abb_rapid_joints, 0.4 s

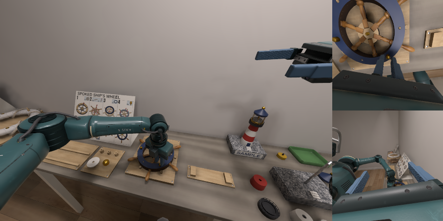R joints 50 47 13 107 -54 86 -25, 373 -246 486, 19 98 -7, 97 -18 13, 110. L joints 86 18 -98 94 -94 81 41, 435 19 64, 0 0 -100, -59 -81 0, 19. Torso joints 372. Base. Camera 119 -2 516, 86 -2 -51, -2 -100 0
T_ROB_R: MoveAbsJ [50.2,46.7,12.6,107.5,-54.1,86.0,-25.1], vmax, fine, tool0;
T_ROB_R: g_MoveTo 110.0;
T_ROB_L: MoveAbsJ [86.5,17.6,-97.8,94.3,-93.9,81.4,41.0], vmax, fine, tool0;
T_ROB_L: g_MoveTo 19.4;
Set_torso [372.4];
Set_base [0.0,0.0,0.0];

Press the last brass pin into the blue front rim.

T_ROB_L: MoveAbsJ [86.6,17.7,-97.7,94.4,-93.8,81.6,40.5], vmax, fine, tool0;
T_ROB_L: g_MoveTo 0.4;
Set_base [-0.2,0.2,0.0];
